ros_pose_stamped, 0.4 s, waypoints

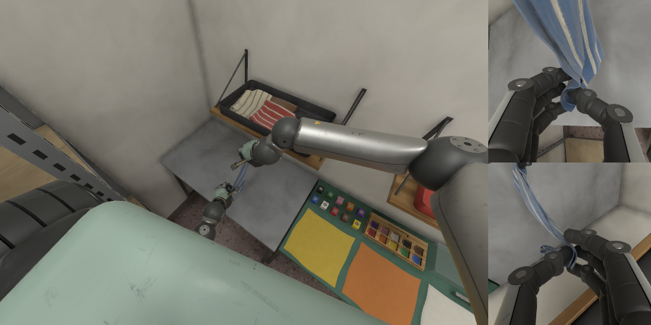R 521 179 359, 43 40 -81, 36 75 56, 0, tips 0 -5 143, 23 3 144, 0 12 148, -23 2 144. L 448 254 131, 72 16 -68, -34 -77 -54, 0, tips 0 6 143, 23 -3 144, 0 -12 147, -23 -2 144. Base. Head 23 54. Camera 121 29 913, 53 22 -81, 39 -92 0
right_pose: {position: {x: 0.5207, y: 0.1786, z: 0.3594}, orientation: {x: 0.243, y: 0.920, z: 0.260, w: 0.166}}
right_gripper: {position: 0.0000}
right_thumb: {thumb_x: 0.0000, thumb_y: -0.0048, thumb_z: 0.1429}
right_index: {index_x: 0.0230, index_y: 0.0027, index_z: 0.1442}
right_middle: {middle_x: 0.0000, middle_y: 0.0123, middle_z: 0.1477}
right_ring: {ring_x: -0.0230, ring_y: 0.0017, ring_z: 0.1442}
left_pose: {position: {x: 0.4480, y: 0.2543, z: 0.1309}, orientation: {x: -0.874, y: 0.276, z: -0.346, w: 0.202}}
left_gripper: {position: 0.0002}
left_thumb: {thumb_x: 0.0000, thumb_y: 0.0062, thumb_z: 0.1428}
left_index: {index_x: 0.0230, index_y: -0.0030, index_z: 0.1443}
left_middle: {middle_x: 0.0000, middle_y: -0.0116, middle_z: 0.1474}
left_ring: {ring_x: -0.0230, ring_y: -0.0024, ring_z: 0.1440}
base: {forward: 0.0000, left: 0.0000, turn_left: 0.000}
head: {pan: 0.397, tilt: 0.950}

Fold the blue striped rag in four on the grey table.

right_pose: {position: {x: 0.5110, y: 0.1554, z: 0.3461}, orientation: {x: 0.360, y: 0.884, z: 0.267, w: 0.135}}
right_thumb: {thumb_x: 0.0000, thumb_y: 0.0027, thumb_z: 0.1389}
right_index: {index_x: 0.0230, index_y: 0.0028, index_z: 0.1436}
right_middle: {middle_x: 0.0000, middle_y: 0.0019, middle_z: 0.1442}
right_ring: {ring_x: -0.0230, ring_y: 0.0013, ring_z: 0.1441}
left_pose: {position: {x: 0.4443, y: 0.2743, z: 0.1371}, orientation: {x: -0.863, y: 0.369, z: -0.266, w: 0.222}}
left_gripper: {position: 0.0000}
left_thumb: {thumb_x: 0.0000, thumb_y: -0.0002, thumb_z: 0.1394}
left_index: {index_x: 0.0230, index_y: -0.0026, index_z: 0.1443}
left_middle: {middle_x: 0.0000, middle_y: -0.0025, middle_z: 0.1437}
left_ring: {ring_x: -0.0230, ring_y: -0.0030, ring_z: 0.1437}
head: {pan: 0.395, tilt: 0.948}
